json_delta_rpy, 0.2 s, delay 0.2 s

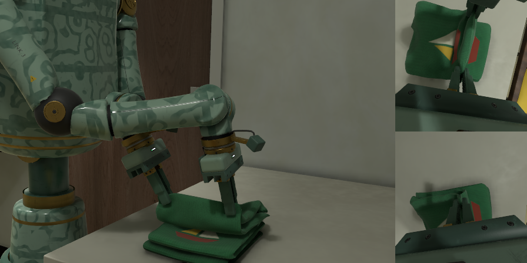R 495 -33 883, 20 11 -97, -1 -99 -11, 8. L 349 -32 883, 47 9 -88, -1 -99 -11, 8. Base. Camera 748 -845 1165, -37 92 -15, 92 38 3

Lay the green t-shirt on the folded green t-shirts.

{"right": {"position": {"x": -0.3, "y": -4.6, "z": -0.6}, "rotation": {"roll": 0.8, "pitch": 0.3, "yaw": 0.0}}, "left": {"position": {"x": 0.0, "y": -4.2, "z": -1.2}, "rotation": {"roll": -0.5, "pitch": -0.4, "yaw": 0.0}}}
